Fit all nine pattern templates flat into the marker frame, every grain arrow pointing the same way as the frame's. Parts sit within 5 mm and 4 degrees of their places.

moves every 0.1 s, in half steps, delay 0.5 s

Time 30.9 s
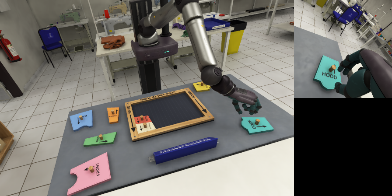C536 R596627380516599495596483480024t515527624i524566626m506566626r490540566l478539560e542529454

hold
hold
hold
hold
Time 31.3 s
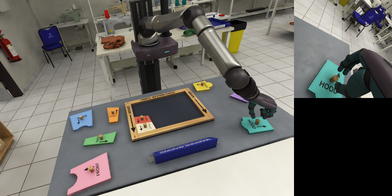C536 R605633378508600496599492493024t515527624i524566626m506566626r490540566l478539560e547542452

R497496502
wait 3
R498518501502498499500
R499536503t500505500i500494500m500495500
R499542503
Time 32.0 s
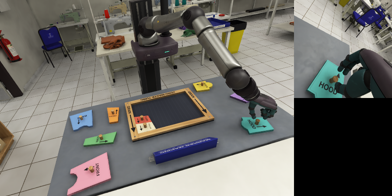C536 R605633378508600496599491493024t515527624i524566626m506566626r490540566l478539560e546542452

R499532503i500493500m500494500
R498518501t500504500i500493500m500494500
R496510500t500504500i500493500m500494500
R496504500t500504500i500493499m500499499
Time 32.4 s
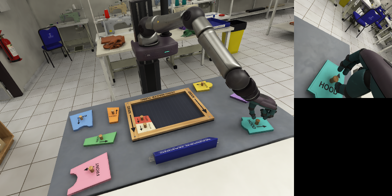C536 R605635378508600496599491493022t515528624i524565626m506565626r490540566l478539560e546544452

R496502500t500501500i499497499m500499499
Rt501506498i499497498m500497498r500500499l500500499
R498502501t501507498m500496499r500500497l501500497
R498500501t501505498m500497499
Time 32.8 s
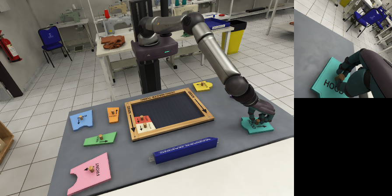C536 R605640378509600497599491494009t515533624i524557626m506558626r490540566l478539560e546548451

R498496501r500500497l501501497
R497488502r500500497l500500498
R498478504l500500498
R499462503
